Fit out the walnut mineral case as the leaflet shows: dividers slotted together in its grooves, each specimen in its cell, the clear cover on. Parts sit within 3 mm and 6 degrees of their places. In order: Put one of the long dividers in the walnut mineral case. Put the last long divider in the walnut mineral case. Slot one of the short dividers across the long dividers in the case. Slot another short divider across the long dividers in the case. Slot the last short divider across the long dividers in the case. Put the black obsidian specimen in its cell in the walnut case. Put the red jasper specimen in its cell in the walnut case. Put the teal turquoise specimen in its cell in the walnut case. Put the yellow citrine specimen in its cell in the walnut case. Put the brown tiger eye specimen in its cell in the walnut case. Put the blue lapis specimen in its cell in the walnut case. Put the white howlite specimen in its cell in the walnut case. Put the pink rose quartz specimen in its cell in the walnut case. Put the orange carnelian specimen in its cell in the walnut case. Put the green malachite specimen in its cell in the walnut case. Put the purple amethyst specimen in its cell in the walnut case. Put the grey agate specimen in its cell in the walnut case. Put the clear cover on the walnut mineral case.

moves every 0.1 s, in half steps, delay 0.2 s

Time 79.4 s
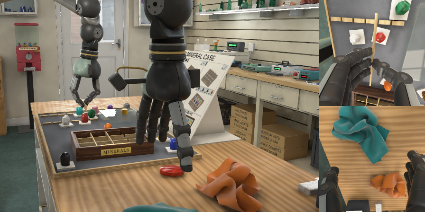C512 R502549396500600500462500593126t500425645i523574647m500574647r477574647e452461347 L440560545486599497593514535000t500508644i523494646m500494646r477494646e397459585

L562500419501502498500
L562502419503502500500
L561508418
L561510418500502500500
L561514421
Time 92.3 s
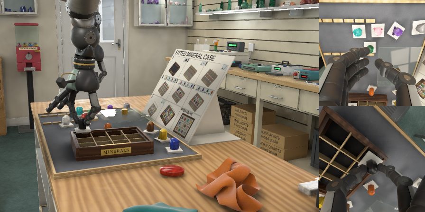C512 R445564499492600504411491545018t500482645i523603629m500517648r477603629e471457434 L438549582500600500595500530010t500515645i523487646m500487647r477487647e369455597

hold
hold
hold
R501500496
hold
hold
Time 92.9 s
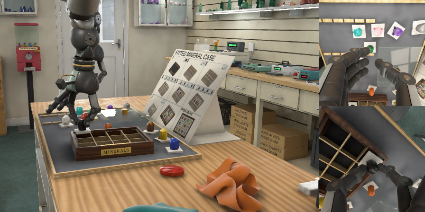C512 R446564499492600505411491544018t500482645i523603629m500517648r477603629e472457434 L438549582500600500595500530010t500515645i523487646m500487647r477487647e369455597

hold
R501500496500504500500e498496503
R502500497500508500500
R501504498
R500508497
R498510496
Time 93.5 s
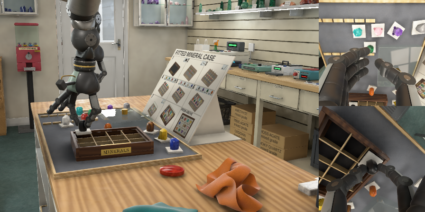C512 R446565499492600505413491548018t500482645i523603629m500517648r477603629e472457434 L438549582500600500595500530010t500515645i523487646m500487647r477487647e369455597

R500512497
R498516499
R498518499
R500516497
R500514497
